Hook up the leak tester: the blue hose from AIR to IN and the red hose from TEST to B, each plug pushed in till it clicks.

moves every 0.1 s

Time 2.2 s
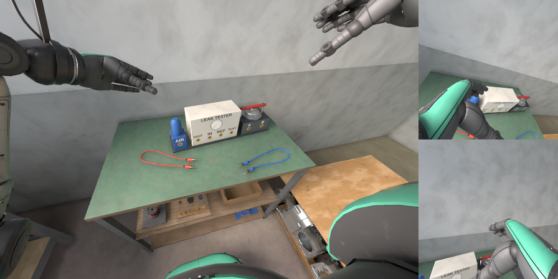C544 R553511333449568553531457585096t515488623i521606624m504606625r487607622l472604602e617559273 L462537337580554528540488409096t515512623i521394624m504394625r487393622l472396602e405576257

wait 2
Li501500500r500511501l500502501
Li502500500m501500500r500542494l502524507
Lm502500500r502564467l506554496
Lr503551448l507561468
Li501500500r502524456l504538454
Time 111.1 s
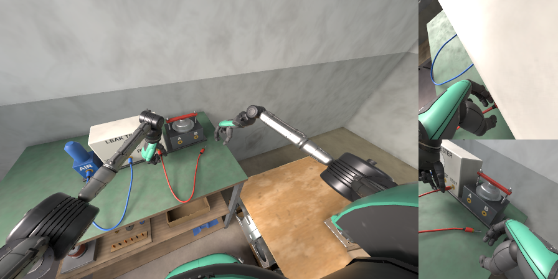C544 R516622372482597481427500569027t515526624i524568626m506568625r490540566l478539560e588574295 L446628351536590523580457542024t514473624i523433625m506433625r490460566l478461559e428579269

hold
Lt505489500i498514498m498495500
Li498509498
Lt502494499i498514496
Lt503491498i498515495
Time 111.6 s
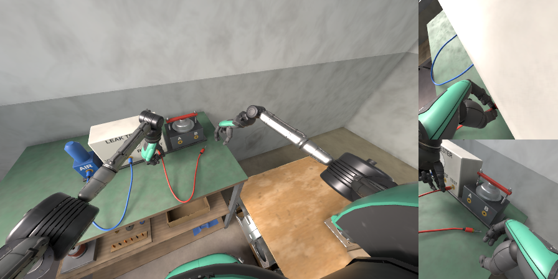C544 R516622372482597481427500569027t515526624i524568626m506568625r490540566l478539560e588574295 L446628351536590523580457542012t519463625i521445625m504427625r490460566l478461559e428579269

Lt504488497i499517494
Lt505484495i499520491
Lt506481493i499522489
Lt507478490i498521489
hold
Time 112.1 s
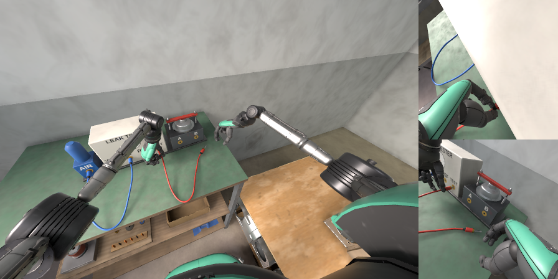C544 R516622372482597481427500569027t515526624i524568626m506568625r490540566l478539560e588574296 L445628351536591522580458542012t521464625i523447625m504427625r490460566l478461559e428579269

hold
L499499505
L497499508
L496499512
L494499515t501492498i498506496
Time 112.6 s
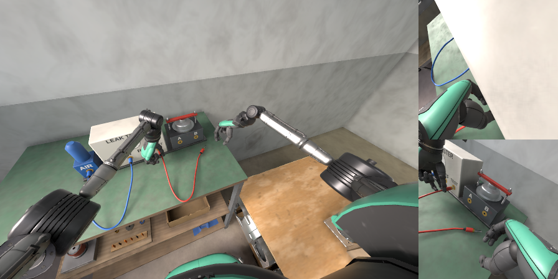C544 R516622373482597481427500569027t515526624i524568626m506568625r490540566l478539560e588574296 L445628352536591521580458542012t520464625i522447625m504427625r490460566l478461559e429578271

L493499517t501488497i497506496
L492499517t504484496i497508495
L492499516t507481494i500514492
L492499516t512480493i502521490
L491499515t516481492i503521490
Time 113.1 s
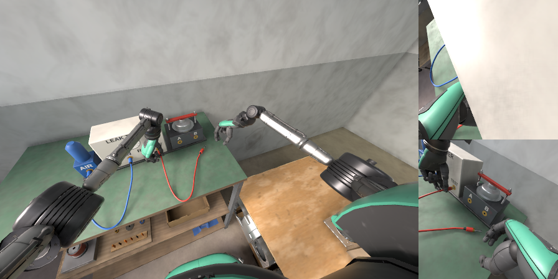C544 R516621373482597482427499569027t515526624i524568626m506568625r490540566l478539560e587574297 L443628356537591520580458543010t516460625i518442625m504427625r490460566l478461559e430575274

hold
hold
L498504505499500500500t504500499i501511497
Lt507499498i501514496
Lt508498497i500513497
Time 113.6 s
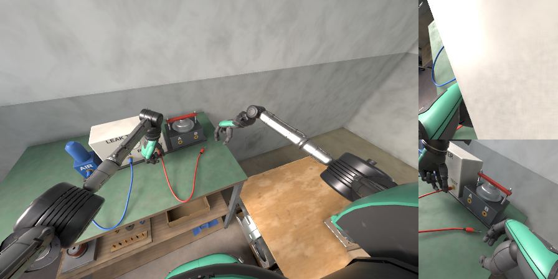C544 R516622373482597481427500569027t515526624i524568626m506568625r490540566l478539560e588574296 L444629353537591518580459544013t519465625i521446624m504427625r490460566l478461559e431575273

Lt509492496i499514496
Lt510486495i498515495
L499500508t509481494i498518492
L499500506
L499500504
